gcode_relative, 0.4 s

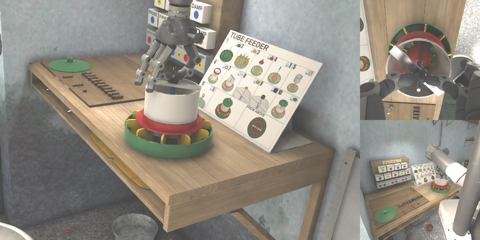R 700 -3 1033, 1 0 -100, -81 -58 0, 21, tips 0 -25 157, 30 94 176, 0 19 160, -30 94 176. Camera 703 -1223 1433, 2 92 -40, 100 2 10

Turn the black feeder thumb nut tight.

G91 G1 X0.0 Y0.0 Z0.0 A0.0 B0.0 C0.0 S30.9
M100 (thumb) 0.0 -9.1 1.6
M100 (index) 0.0 4.4 -2.0
M100 (middle) 0.0 13.8 3.0
M100 (ring) 0.0 3.9 -2.0
